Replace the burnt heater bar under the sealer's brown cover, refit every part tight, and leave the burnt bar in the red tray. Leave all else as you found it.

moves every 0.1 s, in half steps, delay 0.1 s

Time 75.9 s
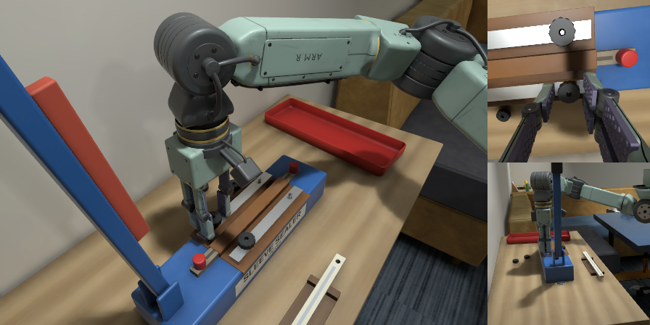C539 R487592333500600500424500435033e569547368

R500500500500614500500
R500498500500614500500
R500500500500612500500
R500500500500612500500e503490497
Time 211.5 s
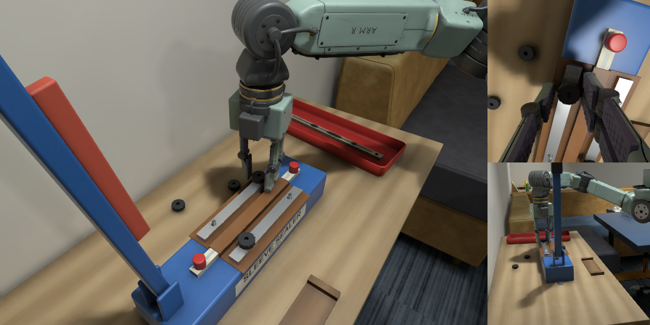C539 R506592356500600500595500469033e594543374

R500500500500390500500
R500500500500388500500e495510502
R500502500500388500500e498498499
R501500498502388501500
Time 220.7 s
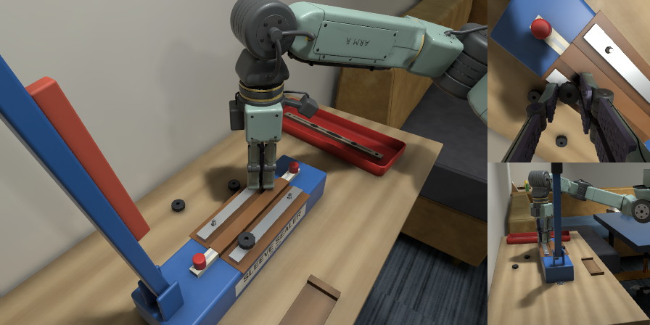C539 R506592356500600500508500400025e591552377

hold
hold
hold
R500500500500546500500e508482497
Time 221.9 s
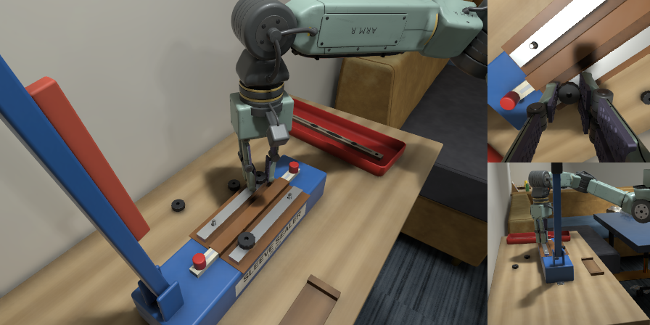C539 R506592356500600500401500483024e594542374

R501500503500614500500e501494498
R501502503501614498500
R501502503501612498500e497504501
R501502503500616500500e500502500
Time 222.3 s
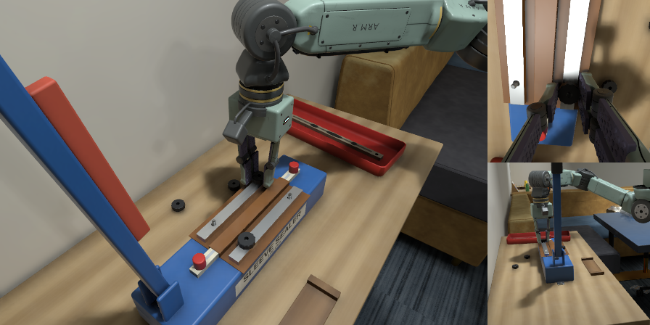C539 R506592356500600500421500562024e594538373

R501502503498612499500e499504502
R501502503498612499500e499504502
R502502501499614497500
R502502501499614497500e500502500
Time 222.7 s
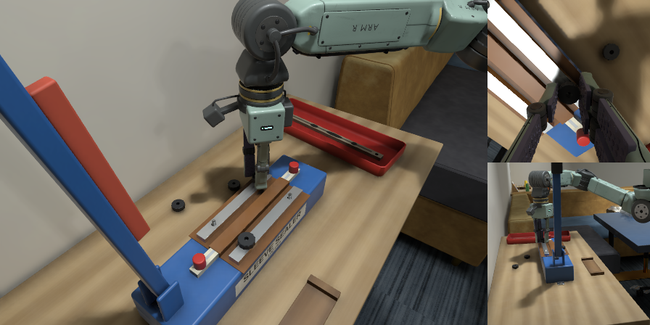C539 R505592356500600500493500600024e594539373

R504502502498614499500e500500500
R504502502498614499500e501506503
R502502501499612497500e499506502
R502502501499614497500e500500500
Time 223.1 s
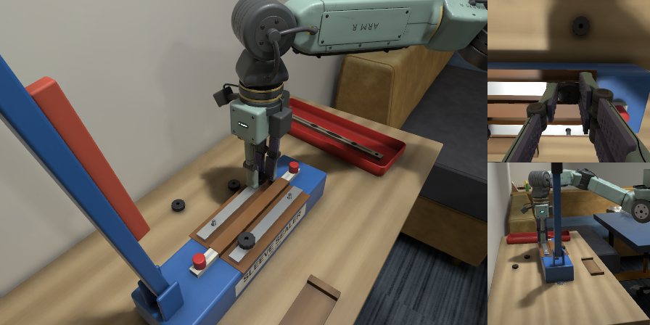C539 R505592356500600500569500572024e594538373

R503502499500612500500e501504503
R503502499500614500500
R503502499498614499500e499506502
R503502499498612499500e499506502
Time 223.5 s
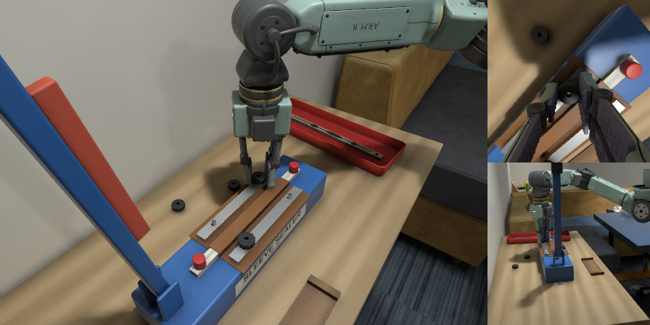C539 R506593356500600500600500496024e594538373

R503502499498612499500
R501502498498612499500
R500502500499606497510e499496497
R500502500499566497509e495516506
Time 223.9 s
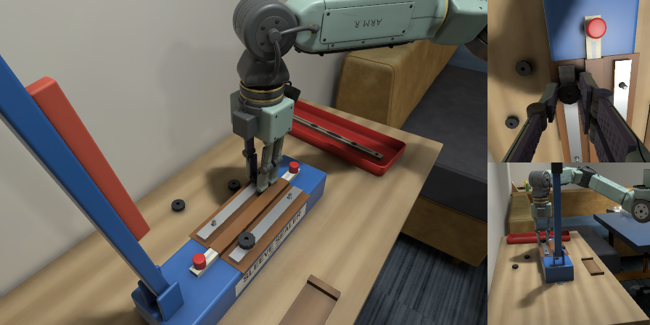C539 R506593356500600500565500424024e595535372

R500502500500524500500
R500498500500504500500
hold
hold
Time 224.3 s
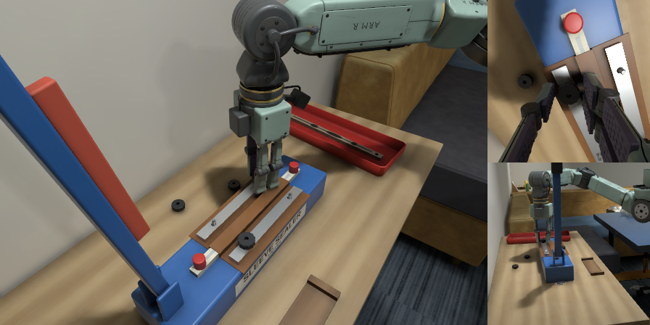C539 R506593356500600500549500413033e595537372

hold
hold
R500500500500454500500
R500500500500408500500
R500500500500388500500
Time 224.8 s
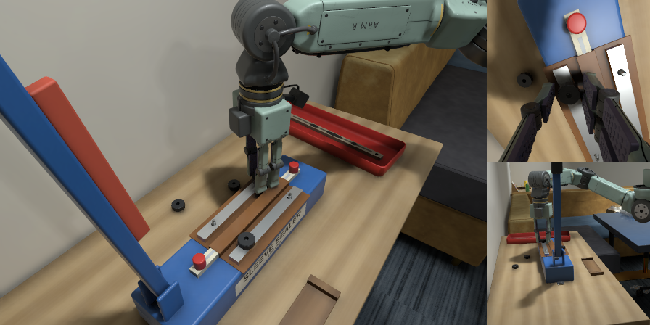C539 R506593356500600500559500419033e594538373

R500500500500388500500e492540512
R500500500499388502500
R500500500499388502500
R500500500502390501500
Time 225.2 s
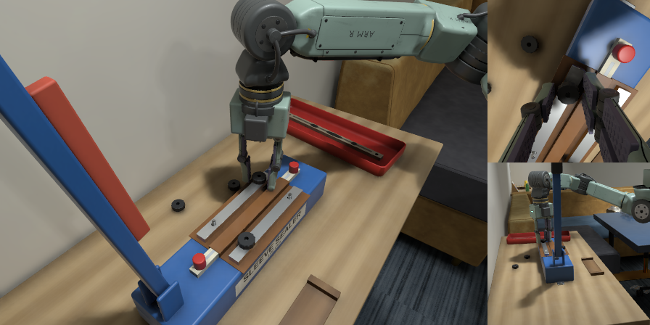C539 R506593356500600500599500490033e593546375

R498500499502388501500
R500502500500386500500e498498499
R500500500500386500500
R500498500500386500500e502502501
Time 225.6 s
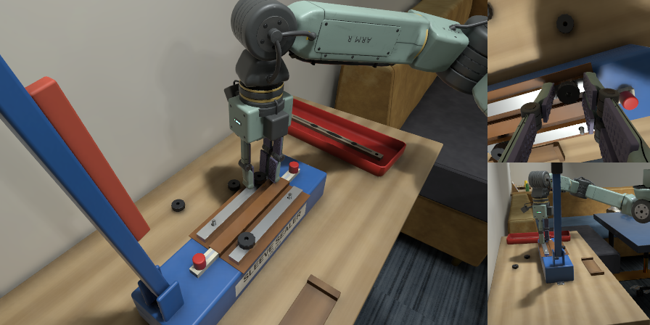C539 R506593356500600500575500566033e592549376

R500500500500386500500e501492498
R500500500500386500500
R501500498500388500500e499506502
R500500500500388500500e503494499
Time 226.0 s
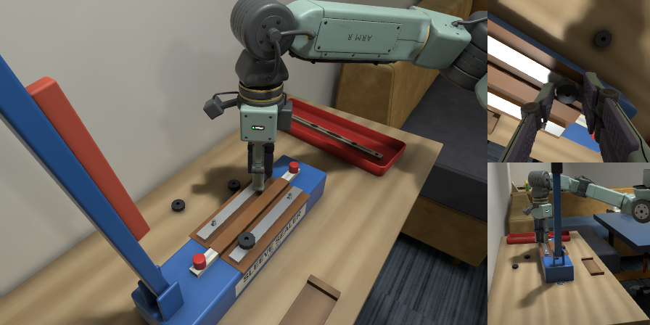C539 R506592356500600500501500600033e592548376

R500500500500388500500
R500498500500388500500e497506501
R500500500499386502500e503494499
R500500500499388502500
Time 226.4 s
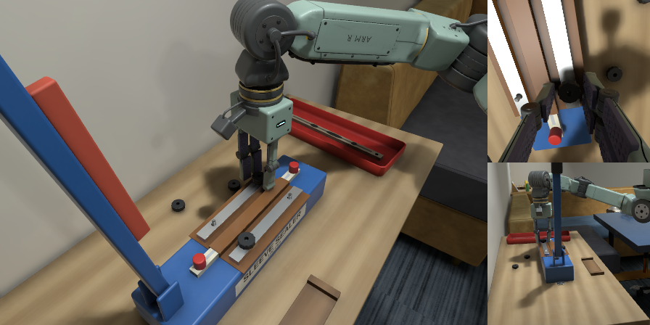C539 R506593356501600500427501568033e592549376

R500500500500388500500e497506501
R500502500500386500500e499492497
R500500500502388501500
R500498500502388501500e499506502
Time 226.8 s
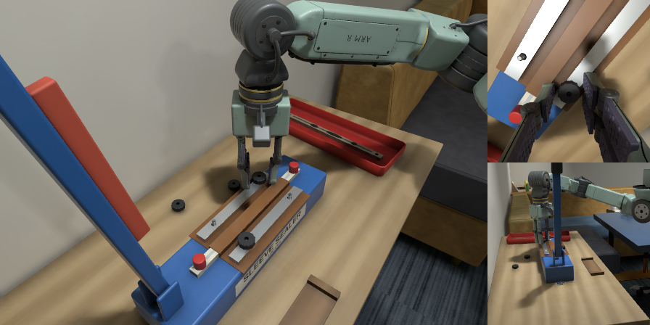C539 R506593356500600500400500492033e592548376

R500500500500388500500e501494498
R500500500500386500500
R500498500500386500500
R500500500500388500500
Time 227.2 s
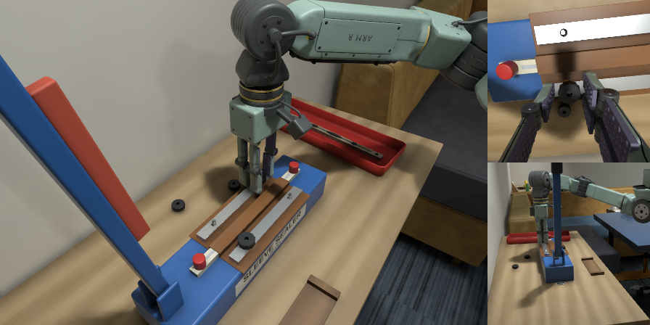C539 R506592356500600500439500421033e592549376

R500502500500396500483
R500500500500430500500
R500500500500470500500
R500500500500492500500
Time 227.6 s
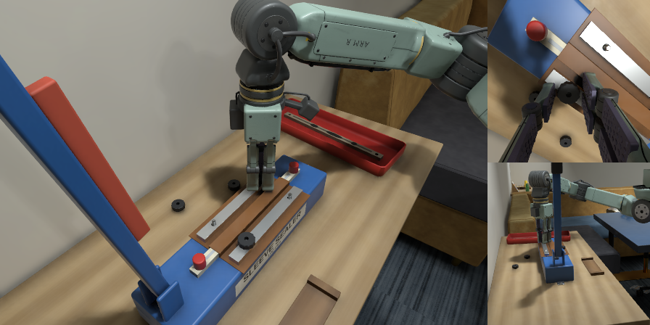C539 R506592356500600500504500400030e591553377

hold
hold
hold
hold
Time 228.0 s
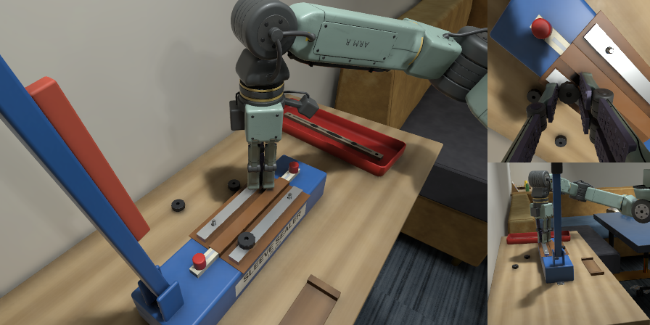C539 R506592356500600500508500400024e591554377

R500500500500546500500
R500500500500592500500
R500500500500612500500
R499500502500614500500
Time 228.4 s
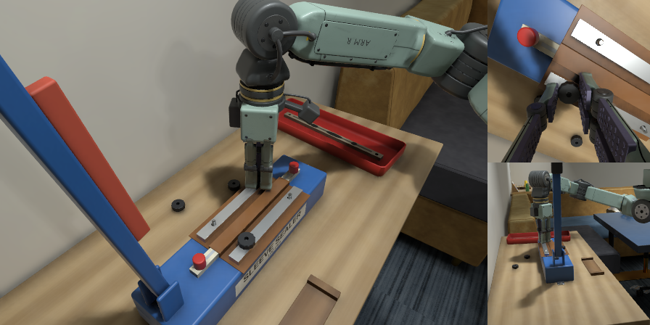C539 R506592356500600500476500403024e592552376

R499500502500614500500e506466492
R499500502500612500500
R499500502500614500500
R499500502500610500500
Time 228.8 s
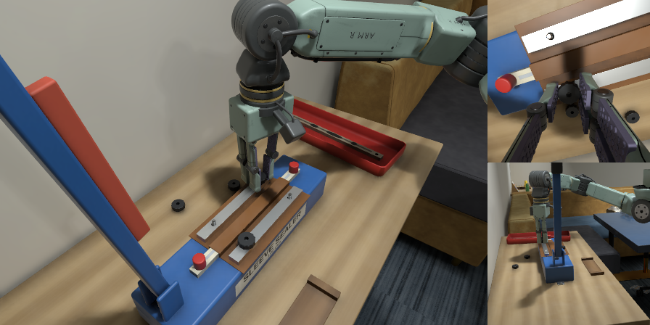C539 R506592356500600500412500453024e593545375

R501500503498612499500
R501500503498612499500
R501500503501614498500e499492497
R501500503501614498500
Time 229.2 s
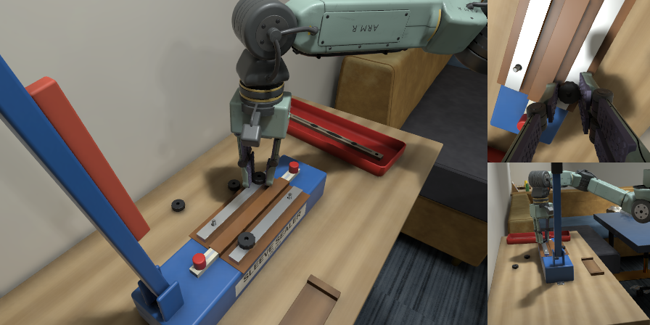C539 R506592356499600499405500532024e594539373

R501500503501612498500e497504501
R501500503501614498500
R501500503498612499500e501494498
R502500501498612499500e501506503
